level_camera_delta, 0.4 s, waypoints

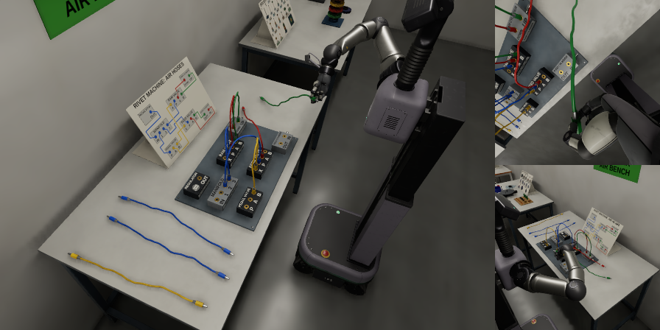R 291 846 1080, -47 17 -87, 19 98 9, 1, tips 17 29 89, 15 48 91, 5 38 52, -8 36 47. Base. Camera 1118, 3 76 65, 100 -4 0

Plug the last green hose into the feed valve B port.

R441546456493521519499t501523483i506477479m500500500r500501499 B500500500
